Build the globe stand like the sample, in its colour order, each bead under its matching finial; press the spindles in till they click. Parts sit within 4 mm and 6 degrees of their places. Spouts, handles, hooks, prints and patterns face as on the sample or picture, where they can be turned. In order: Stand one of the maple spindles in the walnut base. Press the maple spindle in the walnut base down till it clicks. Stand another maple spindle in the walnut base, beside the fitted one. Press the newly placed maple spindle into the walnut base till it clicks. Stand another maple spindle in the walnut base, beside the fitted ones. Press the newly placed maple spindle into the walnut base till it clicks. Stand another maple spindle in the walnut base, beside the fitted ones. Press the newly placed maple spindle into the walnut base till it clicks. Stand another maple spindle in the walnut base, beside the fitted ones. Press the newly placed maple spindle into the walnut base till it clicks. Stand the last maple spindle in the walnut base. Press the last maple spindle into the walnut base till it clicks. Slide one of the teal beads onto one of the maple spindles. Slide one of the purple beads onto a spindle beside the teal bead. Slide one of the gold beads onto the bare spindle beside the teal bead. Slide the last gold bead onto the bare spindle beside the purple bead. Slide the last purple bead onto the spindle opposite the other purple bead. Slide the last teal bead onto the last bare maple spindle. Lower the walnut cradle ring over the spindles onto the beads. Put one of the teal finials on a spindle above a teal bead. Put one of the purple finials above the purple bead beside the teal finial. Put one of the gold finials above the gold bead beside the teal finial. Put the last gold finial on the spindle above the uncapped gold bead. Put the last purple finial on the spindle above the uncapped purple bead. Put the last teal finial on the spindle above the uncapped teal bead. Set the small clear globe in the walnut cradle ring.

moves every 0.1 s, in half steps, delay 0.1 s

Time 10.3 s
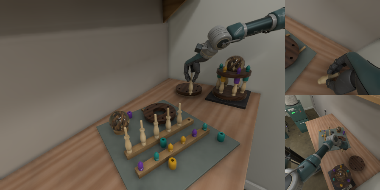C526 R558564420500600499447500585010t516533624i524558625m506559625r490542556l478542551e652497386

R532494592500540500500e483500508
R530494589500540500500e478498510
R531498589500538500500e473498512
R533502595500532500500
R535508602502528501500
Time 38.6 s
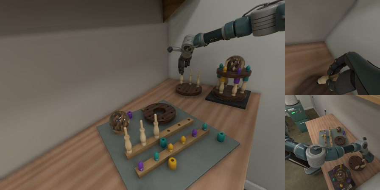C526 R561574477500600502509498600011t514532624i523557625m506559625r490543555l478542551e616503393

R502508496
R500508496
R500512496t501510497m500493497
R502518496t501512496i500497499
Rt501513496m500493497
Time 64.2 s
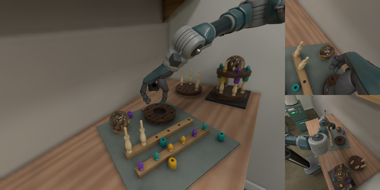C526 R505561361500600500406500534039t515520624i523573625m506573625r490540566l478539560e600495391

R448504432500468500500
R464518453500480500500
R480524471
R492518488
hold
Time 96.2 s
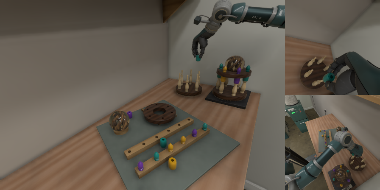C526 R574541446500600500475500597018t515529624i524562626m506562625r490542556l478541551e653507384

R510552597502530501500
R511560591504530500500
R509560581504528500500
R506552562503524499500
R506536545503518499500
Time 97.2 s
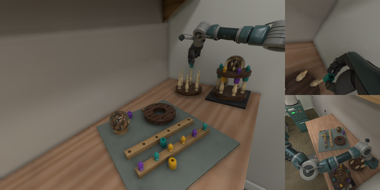C526 R577559477500600501509499600018t515529624i524562626m506562625r490542556l478541551e630518389

R500498496
hold
R502500496
R499506497499500502500
R499512497498500504500
R499512497t502514496i498492497m501494498r500501499
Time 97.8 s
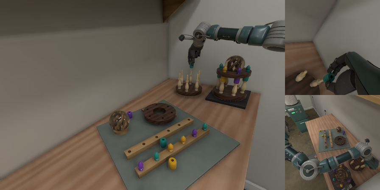C526 R577559477500600501508499600018t515529624i524562626m506562625r490542556l478541551e630519389

R502512496
R500512496
R500516496
R500518496
R502520496
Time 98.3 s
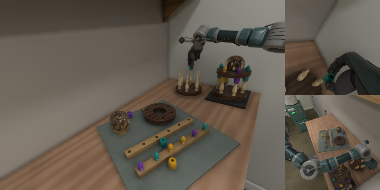C526 R576563477499600501509499600018t515529624i523562625m507562625r490543556l478541551e630520389

R502520496
R500520496
R500522496
R500520496
hold
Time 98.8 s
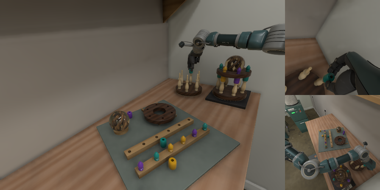C526 R576569477499600501508499600018t515529624i523562625m507562625r490543556l478541551e630522388

hold
R502498496
R502498496
Rt502513497
Rt501506499i499496499m500497499
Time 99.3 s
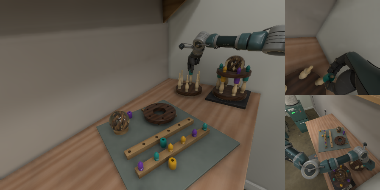C526 R576571477499600501508499600018t515529624i523562625m507562625r490543556l478541551e630522388

R500500496t499500500i500501500m500501500
Rt500499500
Rt500499500i500502500m500502500
R502488496t500498500i500502500m500502500
R501468498t500497500i500503500m500504500
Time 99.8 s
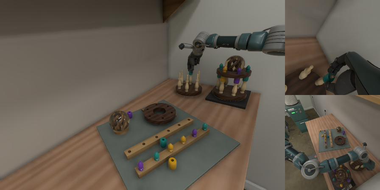C526 R576571477499600501508499600022t515527625i524564626m507564625r490543556l478541551e630522388

R493442492t500492500i500509500m500510500r500499502l500499501
R482426483t500490500i500512500m500512500r500498506l501498505
R461436465500496500500t500493500r500499504l500499504
R438464447500488500500r500499506l500500504
R418496434498484499500r500499505l501499504e479518497
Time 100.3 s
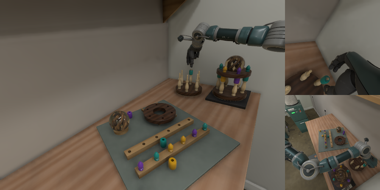C526 R573558475499600501508499600044t515517625i524576626m507576625r490541560l478540554e630518389

R412514429500484500500r500499505l501499504
R410522428500486500500r500500502
R413524427500486500500r500500501
R413522427500486500500l500500501
R413522427500486500500
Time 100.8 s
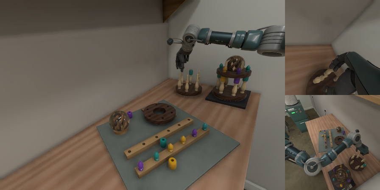C526 R551561458499600501495499600046t515516625i524577626m507577625r490540565l479539559e624523388

R412522429498486499500
R412524429498486499500e445526490
R412524429500486500500e444528487
R413524427500486500500e443526485
R412522429500486500500e440522483
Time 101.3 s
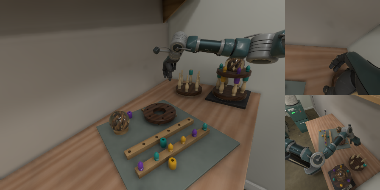C526 R530568440500600500483500598046t515516625i524577626m507577625r490540566l479539560e612529386

R412522429500486500500e440508488
R413524427500486500500e441498490
R414522429500486500500e438496487
R414522428500486500500e434494485
R412522429500486500500e431492482
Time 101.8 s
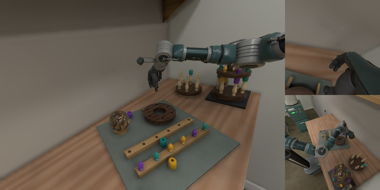C526 R508574423500600500471500596046t515516625i524577626m507577625r490540566l479539560e597531383

R412522429500486500500e430486481
R413524427500486500500e427490473
R414522429500484500500e428488469
R419522432500484500500e428490465
R435524446499488502500e441496466
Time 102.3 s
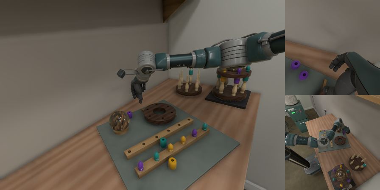C526 R485580405500600500459500591046t515516625i524577626m507577625r490540566l479539560e580529377

R458534463e458502472
R482530481e477502483
R494514493502500501500
hold
R502498496
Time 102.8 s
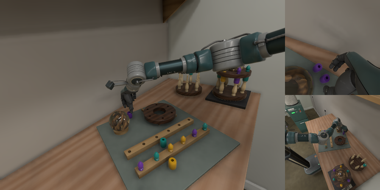C526 R475586397500600500454500589046t515516625i524577626m507577625r490540566l479539560e571528371

R502498496
R501502498t500504500i500496500m499496500
R502514501t500506500i500495500m499495500
R499528502t500506500i500494500m500495500
R500534500t500506500i500494500m500495500
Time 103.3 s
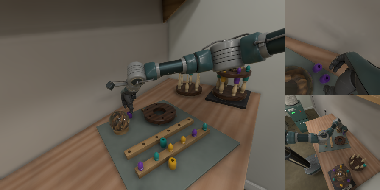C526 R476587398500600500454500589040t515519625i524574626m506574625r490540566l479539560e571528371

R501532498t500505500i500494500m500495500
R502518496t500505500i500494500m500495500
Rt500506500i500494500m500495500
Rt500506500i500494500m500495500
R501498498t500506500i500494500m500495500
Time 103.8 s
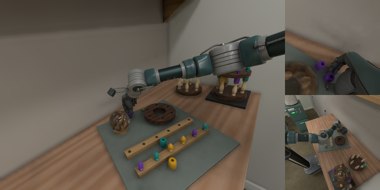C526 R475594398500600500454500589024t515527625i524565626m506567626r490540566l479539560e570530369

Rt500500499i500499499m500494499
Rt500505498i500497499m500499499
Rt501511497i499495498m500498498r500500499l500500499
Rt501516496i499493498m500497498r500500497l501500497
Rt501512497
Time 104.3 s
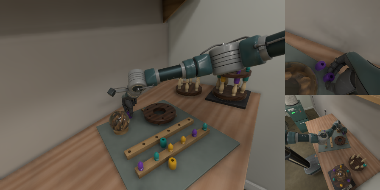C526 R475594398500600500454500589020t515529625i524563626m506563625r490540566l479539560e570530369

Rr500500497l501501497
Rt501512497m500495498r500500497l501500497
R502488496l500500498
R503472499r500500497l500500498
R515452507500502500500t502513497l500500498
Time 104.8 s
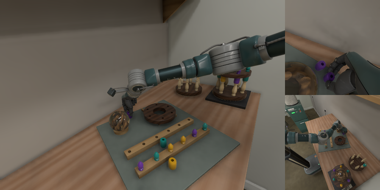C526 R475593398500600500454500589018t515530625i524563626m506563625r490540561l479539555e570530369

R535440519500506500500i498492498r500501497l500501498
R562440533500510500500l500501498
R583450545500512500500t502514496m499494498
R595462552500514500500t502515496i499491497r499501499l500501499
R598466554500514500500
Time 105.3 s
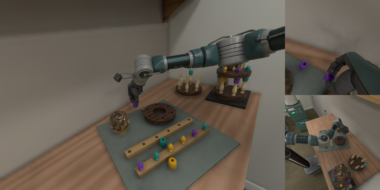C526 R486581404499600500459499591018t515530625i524563626m506563625r491541557l479540552e581526378

R597466553500514500500l500501499
R597464553500514500500r500501499
R596464555500514500500
R598464556500514500500
R597464553500514500500
